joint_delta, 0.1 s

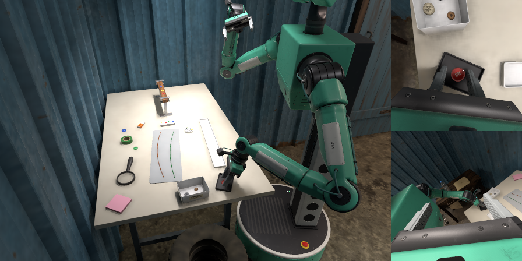R joints 50 26 -3 138 -72 85 25, 350 -98 554, -1 96 -28, 94 -9 -34, 110. L joints -10 49 -24 130 -159 79 48, 399 301 29, 38 2 -92, 4 -100 0, 42. Torso joints 740. Camera 459 1165 851, 6 -83 -55, -100 -6 -2

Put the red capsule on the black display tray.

L512517521548533547510500
